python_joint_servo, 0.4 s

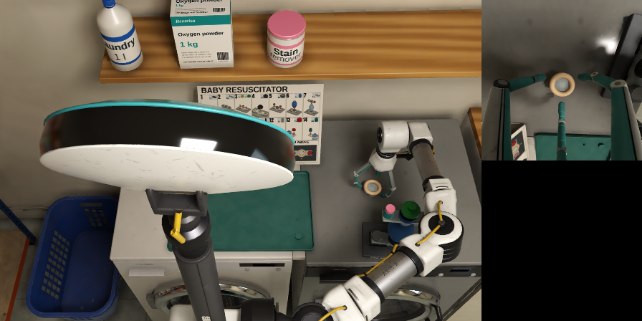R joints 98 58 -109 64 -81 79 29, 607 -460 57, 0 0 -100, -91 42 0, 77, tips 0 -45 200, 39 23 200, -39 22 200. Torso joints 366. Base. Camera -262 -110 1564, 54 6 -84, 4 -100 -4
arm.servo_j([1.704, 1.017, -1.904, 1.114, -1.416, 1.371, 0.510])
arm.gripper.move(0.077)
arm.move_thumb(0.000, -0.045, 0.200)
arm.move_index(0.039, 0.023, 0.200)
arm.move_middle(-0.039, 0.022, 0.200)
torso.move(0.366)
base.move(0.000, 0.000, 0.000)

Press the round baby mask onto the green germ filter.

arm.servo_j([1.686, 1.016, -1.905, 1.115, -1.421, 1.350, 0.513])
arm.move_index(0.039, 0.022, 0.200)
